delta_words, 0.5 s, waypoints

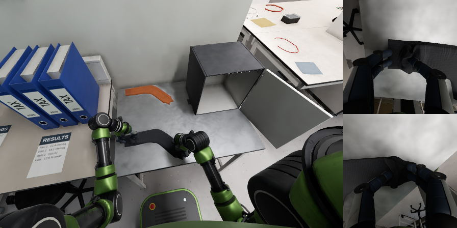R 53 753 276, 0 100 0, 77 0 -64, 30, tips 0 -24 145, 12 23 146, -12 23 146. L -255 753 346, 0 100 0, 96 0 27, 34, tips 0 26 145, 12 -25 147, -12 -25 147. Base. Head -10 55. Camera 1595, 0 82 57, 100 0 0

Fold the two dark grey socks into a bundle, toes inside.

R right 1 down 7 near 1 open 8t500495501i500503500m500504500 L down 7 close 1t500501500i500500500m500500500 B500500500
